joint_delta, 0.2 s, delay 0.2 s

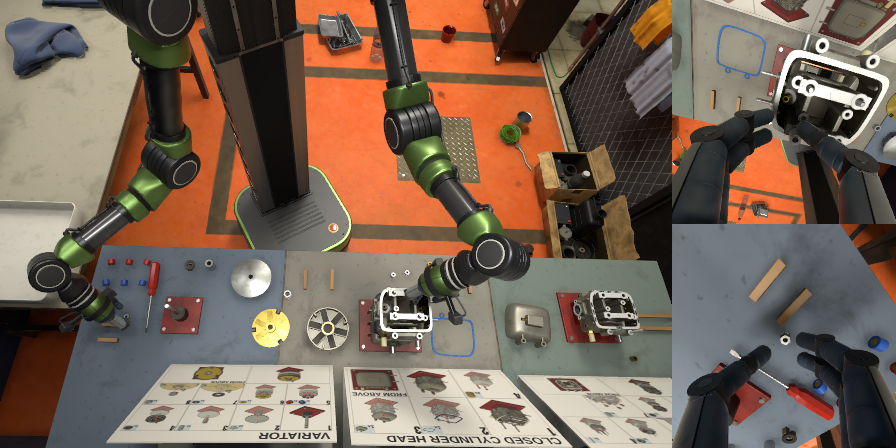R joints 67 11 82 40 -90 95, 324 -618 50, 0 0 -100, -94 -33 0, 25, tips 0 -22 145, 12 20 147, -12 20 147. L joints -10 44 64 42 -110 94, 678 50 253, 0 1 -100, -34 -94 -1, 23, tips 0 21 146, 12 -19 146, -12 -19 146. Torso joints 712. Base. Camera 740 -253 1080, -34 23 -91, 48 88 4

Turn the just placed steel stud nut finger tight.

R499500500500500500501t500500501i500500500m500500500 L496476545505487518501t500500500i500500500m500499500 B500500500
